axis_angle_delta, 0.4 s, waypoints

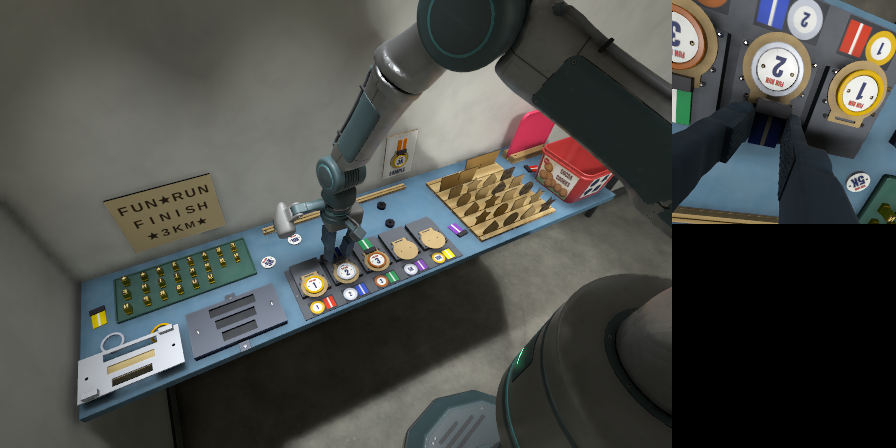R 606 85 42, 2 10 -99, 29 95 10, 29. Base. Camera 195 440 733, 51 -46 -73, -67 -74 0

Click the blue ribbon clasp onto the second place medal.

position: 0.0 -0.2 0.0; rotation: 0.24 -0.70 0.68 0.1; gripper: 2.3
base: 0.0 0.0 0.0
